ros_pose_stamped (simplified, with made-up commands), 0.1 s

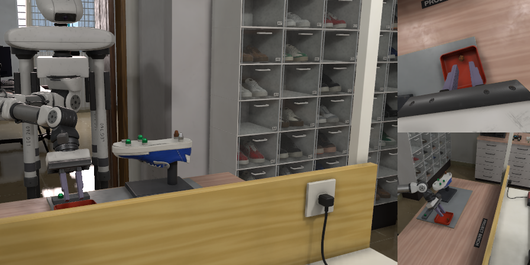R 960 0 68, 56 8 -83, 14 -99 0, 26. Camera 2117 -28 479, -93 30 -21, 30 95 1
pose: {position: {x: 0.9603, y: 0.0005, z: 0.0684}, orientation: {x: -0.953, y: -0.069, z: -0.294, w: 0.022}}
gripper: {position: 0.0255}

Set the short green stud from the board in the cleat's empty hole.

pose: {position: {x: 0.9317, y: -0.0066, z: 0.0754}, orientation: {x: -0.974, y: -0.061, z: -0.216, w: 0.017}}
gripper: {position: 0.0305}
